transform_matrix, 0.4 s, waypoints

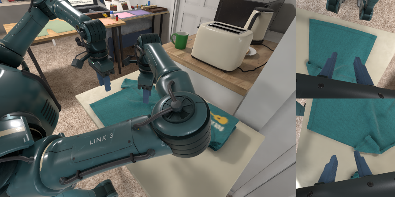R 446 -138 163, 0 -1 -100, 80 59 -1, 38. L 341 4 185, 0 0 -100, 0 100 0, 38. Base. Camera 145 -469 553, 50 55 -67, 75 -66 3
right matrix: -0.594 0.804 -0.004 0.446 0.804 0.594 -0.005 -0.138 -0.002 -0.007 -1.000 0.163; gripper: 0.038
left matrix: -1.000 0.002 0.003 0.341 0.002 1.000 -0.002 0.004 -0.003 -0.002 -1.000 0.185; gripper: 0.038
base: 0.000 0.000 0.000

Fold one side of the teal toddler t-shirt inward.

right matrix: -0.132 0.991 -0.001 0.479 0.991 0.132 -0.005 -0.124 -0.004 -0.002 -1.000 0.118
left matrix: -1.000 0.003 0.004 0.317 0.003 1.000 -0.005 -0.073 -0.004 -0.005 -1.000 0.149
